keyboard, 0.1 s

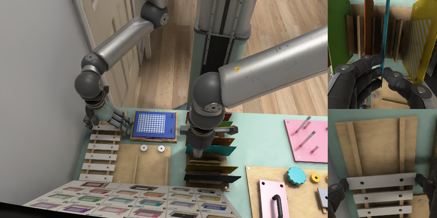R -222 759 456, 2 100 -1, 100 -2 -7, 105, tips 0 -63 145, 23 84 143, 0 60 147, -23 81 144. L 88 662 333, 1 99 16, -6 16 -98, 0, tips 0 8 144, 23 -6 146, 0 -6 146, -23 -6 146. Base. Camera 783, -1 82 58, 100 2 0

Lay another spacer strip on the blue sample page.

R> d7 r12 e3 x15 thumb 0 1 0 index 0 -2 1 middle 0 -2 0 L> r15 s3 i2
